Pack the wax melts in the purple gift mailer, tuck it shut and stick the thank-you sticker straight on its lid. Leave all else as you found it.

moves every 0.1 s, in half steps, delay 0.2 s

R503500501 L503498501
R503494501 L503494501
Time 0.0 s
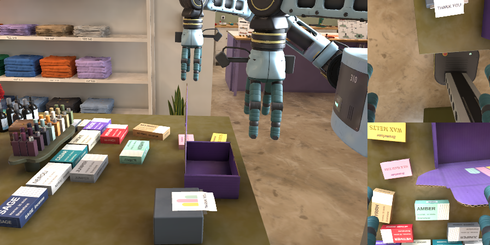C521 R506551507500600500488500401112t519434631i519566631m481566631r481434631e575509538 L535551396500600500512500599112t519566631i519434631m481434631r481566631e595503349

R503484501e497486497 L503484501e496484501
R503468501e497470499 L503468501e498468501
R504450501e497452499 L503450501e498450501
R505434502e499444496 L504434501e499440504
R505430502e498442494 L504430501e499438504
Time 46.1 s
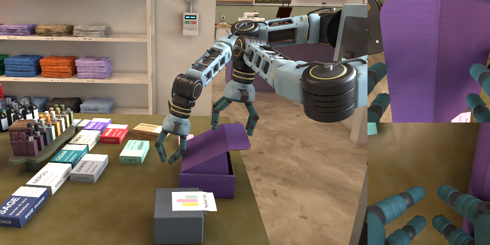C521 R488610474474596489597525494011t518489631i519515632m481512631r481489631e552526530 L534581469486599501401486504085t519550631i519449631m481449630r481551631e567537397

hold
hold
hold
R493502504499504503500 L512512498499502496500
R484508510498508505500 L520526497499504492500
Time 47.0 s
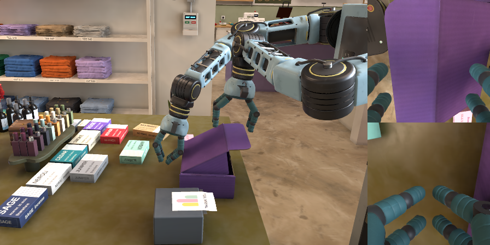C521 R485611475472595488596527491007t518489631i519512631m481512631r481489631e552528529 L536582469489599500401489506084t519550631i519450631m481449631r481550631e567537397

R506518500 L496520499500500494500
R508510499 L494512500
L496512499501500502500
L500514500501500508500
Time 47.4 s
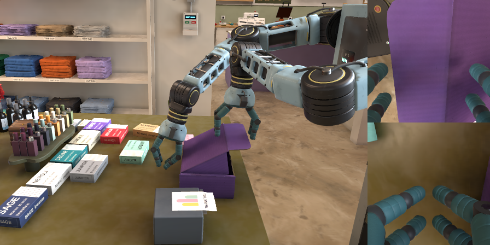C521 R485615475472595488596527490007t518489631i519512631m481512631r481489631e552530528 L537586469494600500400494506084t519550631i519450631m481449631r481550631e567538398

L499520498501500515500
L499522498502500518500m500501500
Ri500500499 L496524499502500518500
L494526500502500518500m500502500
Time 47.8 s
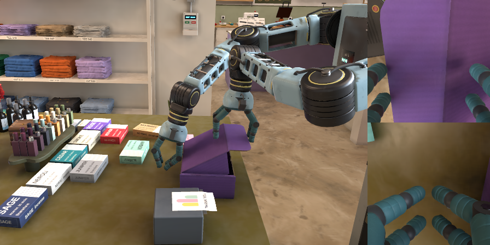C521 R485615475472595488596527490006t518489631i519511631m481511631r481489631e553530528 L536588469492600500401492506085t519550631i519449631m481449631r481550631e568539397

L487524500502500518500i500503501m500503500
L485522501501500516500
Ri500502501 L479520501501500516500i500504501m500505500
Ri500503501m500500499 L477518500501500515500i500505501
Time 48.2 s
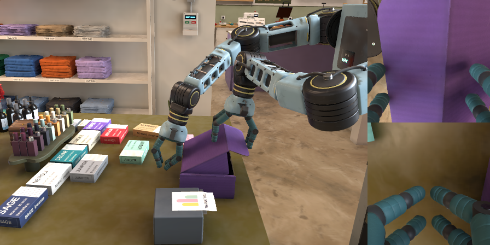C521 R485615475472595488596527490004t518489631i519509630m481511631r481489631e553530528 L534592469482598501402482506087t519550631i519447631m481447631r481550631e568541396

L473520501500500513500
Ri500503501 L471518502i500506501m500505501
L469516502500500506500m500506501
Rm500502501 L466514501
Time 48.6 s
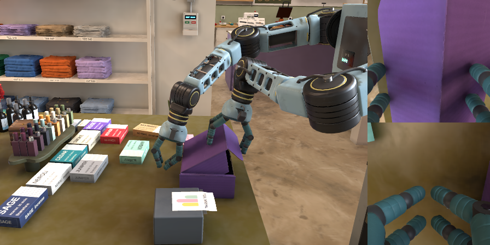C521 R485615475472595488596527490005t518489631i519510631m481510630r481489631e553530528 L530596469474597501404474506086t519550631i519448631m481448630r481550631e569542396

L466514501i500506500
Rm500503501 L468512500
L477508501m500505501
hold
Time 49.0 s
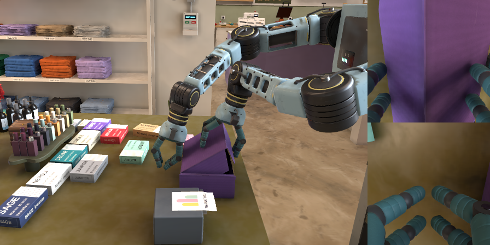C521 R485615475472595488596527490006t518489631i519511631m481510631r481489631e553530528 L525598469473596501404473506085t519550631i519449631m481449631r481550631e569542398

Ri500502500 L496500499
hold
hold
hold
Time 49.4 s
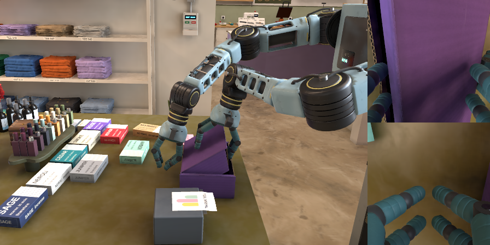C521 R485615475472595488596527490007t518489631i519511631m481511631r481489631e553530528 L522599470473596501404473506083t519550631i519451631m481451631r481550631e568542399

L502504499501500491500i500503501
L502508499500500481500m500503500
L504510499499500477500i500502501
L506508500499500479500m500502500
